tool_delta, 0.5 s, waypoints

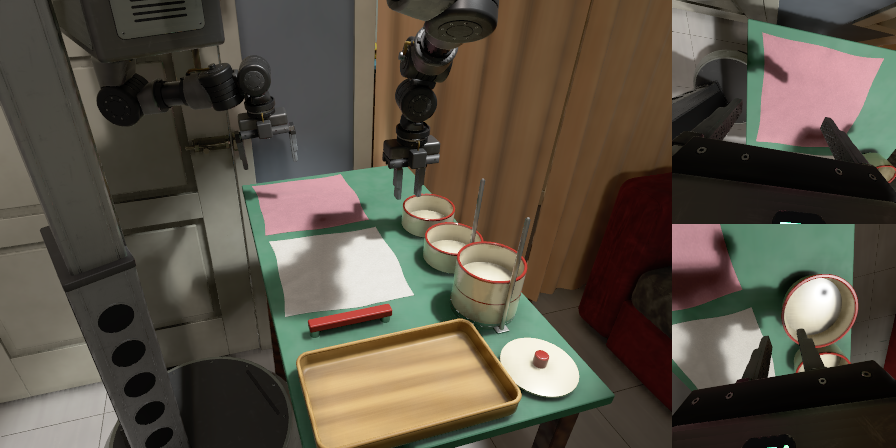R 152 520 929, -1 100 0, 97 1 25, 36. L -168 504 1068, 7 100 5, 98 -8 20, 110. Base. Camera 625, -1 54 84, 100 1 0

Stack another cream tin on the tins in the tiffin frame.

R504501559499500500500 L500500500 B500500500
